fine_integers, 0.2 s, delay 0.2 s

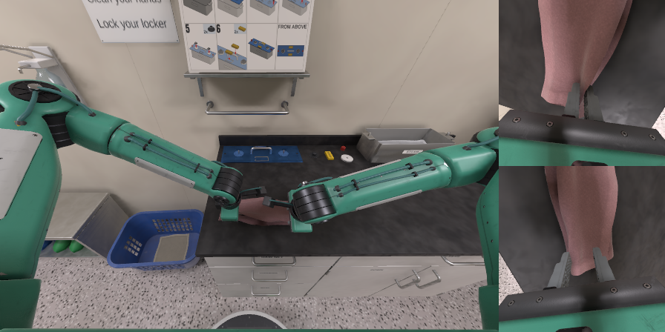R 445 -138 49, 43 0 -90, 90 0 43, 35. L 467 56 28, 25 0 -97, -97 1 -25, 8. Base. Head 0 41. Camera 139 0 539, 75 0 -66, 0 -100 0
44470,-13815,4946,19805,19751,4418,3467,46694,5557,2799,-20774,21018,-2620,813,0,0,0,17,7205

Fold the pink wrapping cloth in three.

46052,-13992,5262,21126,21073,2218,3867,46713,5556,2781,-20768,21018,-2622,608,0,20,2,23,7204
